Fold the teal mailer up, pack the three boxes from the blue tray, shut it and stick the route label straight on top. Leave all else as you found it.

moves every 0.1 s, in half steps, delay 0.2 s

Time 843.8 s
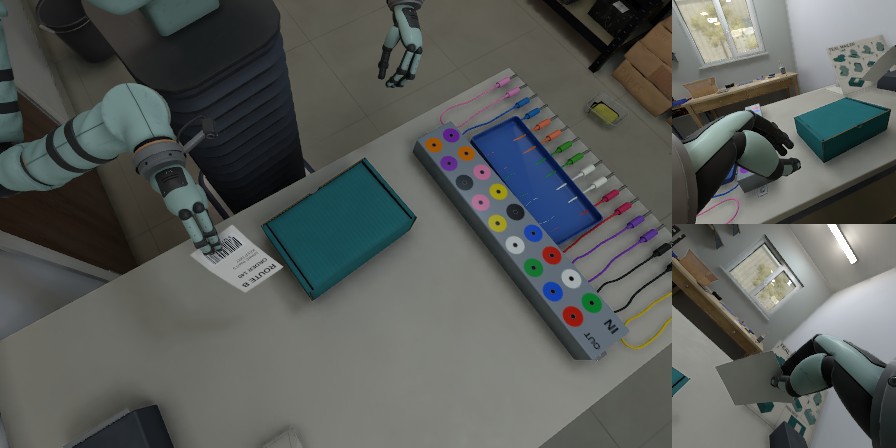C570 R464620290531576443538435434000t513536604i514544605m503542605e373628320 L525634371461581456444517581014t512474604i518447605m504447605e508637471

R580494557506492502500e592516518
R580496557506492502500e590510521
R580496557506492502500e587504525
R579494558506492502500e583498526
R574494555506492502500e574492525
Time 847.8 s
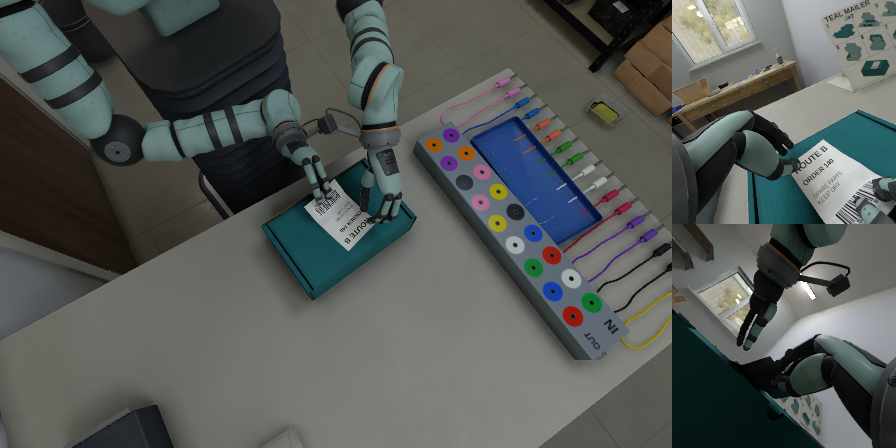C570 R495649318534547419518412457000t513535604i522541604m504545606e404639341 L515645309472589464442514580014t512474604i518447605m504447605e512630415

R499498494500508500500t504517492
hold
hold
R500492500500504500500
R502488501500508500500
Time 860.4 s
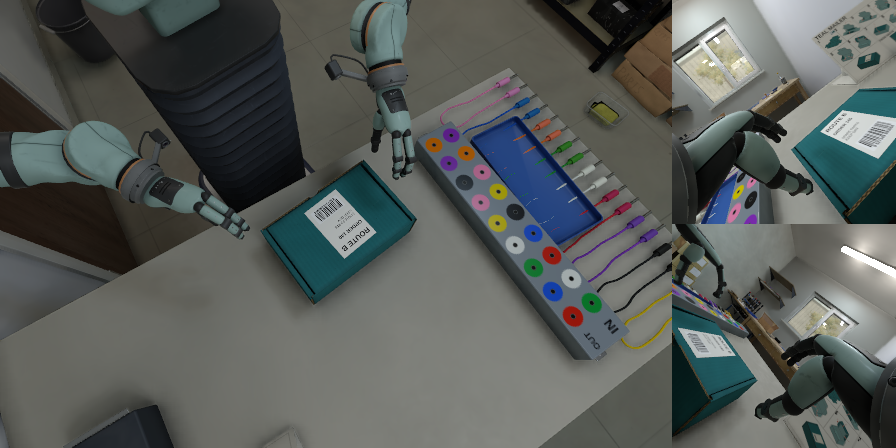C570 R459631298552581473572441462068t513499604i518580605m504580605e351583302 L525638332496591459458536583068t512501605i518420606m503421606e531623441

hold
hold
hold
hold
hold
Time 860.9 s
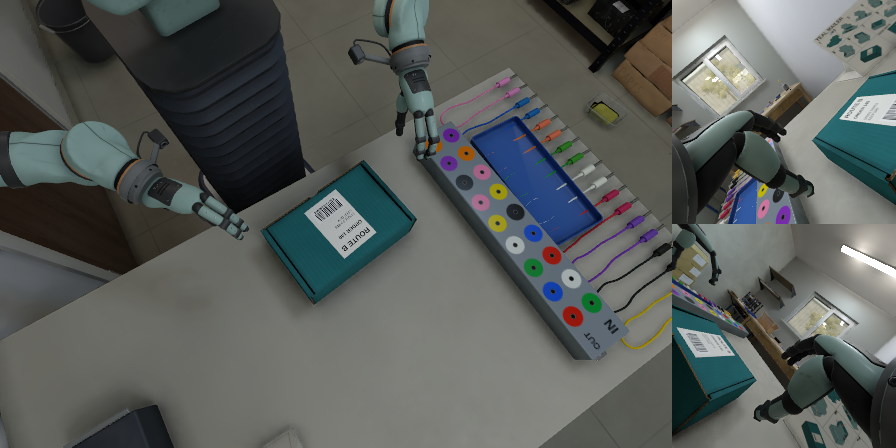C570 R459631298552581473572441462070t512498604i518580605m504580605e351583302 L533636338503591458464540584070t512502605i518419606m503420606e535619448

L499498502
hold
hold
hold
hold
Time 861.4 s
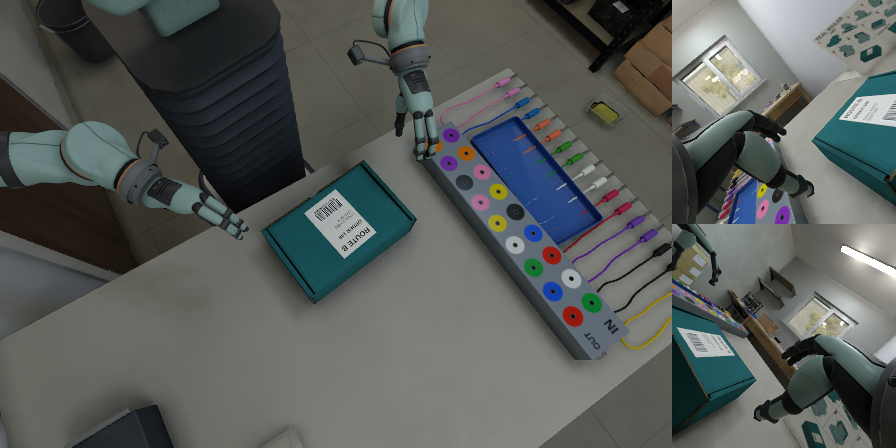C570 R459631298552581473572441462070t512498604i518580605m504580605e351583302 L533636338503591458464540584070t512502605i518419606m503420606e535619448

hold
hold
hold
hold
hold
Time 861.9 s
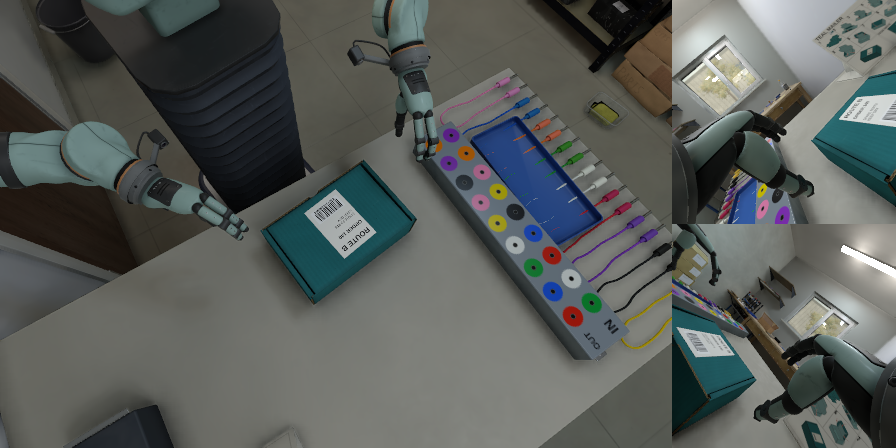C570 R459631298552581473572441462070t512498604i518580605m504580605e351583302 L533636337503591458464540584070t512502605i518419606m503420606e535619448

done
